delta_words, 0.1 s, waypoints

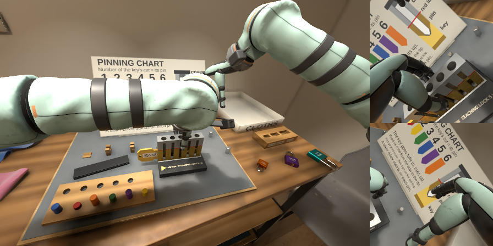R 86 170 384, -2 100 -5, -61 2 80, 81, tips 13 -10 103, 18 89 104, 3 90 105. L 13 275 311, -1 100 3, 23 3 -97, 40, tips 13 -13 105, 18 -65 105, 3 -66 105. Base. Head -16 17. Camera 373, 5 57 82, 100 -9 0

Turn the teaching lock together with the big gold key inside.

R away 1 tipaway 0t500500500i500500500m500500500 L up 1 cw 1 close 9t500493500i500505500m500505500 B500501500
